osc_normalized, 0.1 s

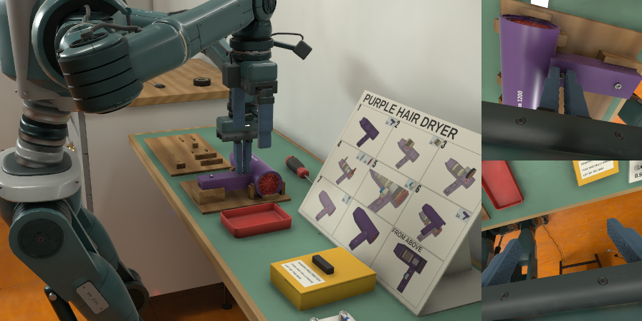R 287 -390 256, 0 0 -100, 0 -100 0, 110. L 387 -74 66, 0 -1 -100, -100 -2 0, 8. Base. Camera -47 -1270 543, 32 88 -34, 94 -34 0

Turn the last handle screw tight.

[0.000, 0.000, 0.000, 0.000, 0.000, 0.000, -1.00, 0.000, 0.000, 0.000, -0.001, -0.001, -0.348, 0.99, 0.000, 0.000, 0.000]
